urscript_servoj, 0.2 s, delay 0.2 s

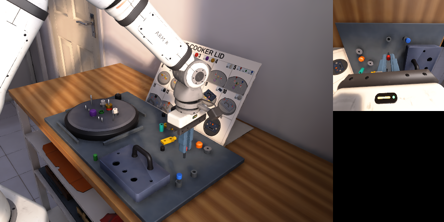R joints 35 29 107 0 44 71, 483 -291 95, 1 0 -100, -96 27 -1, 11. Torso joints 502. Base. Camera -113 -517 557, 79 38 -48, 45 -89 3
servoj([0.6024, 0.5008, 1.8624, 0.0051, 0.7723, 1.2419])
rq_move(230)
set_torso([0.502])
set_base([0.000, 0.000, 0.0000])

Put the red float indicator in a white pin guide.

servoj([0.3688, 0.4252, 1.8993, 0.0112, 0.8121, 1.4620])
rq_move(255)
set_base([0.000, 0.000, -0.0003])
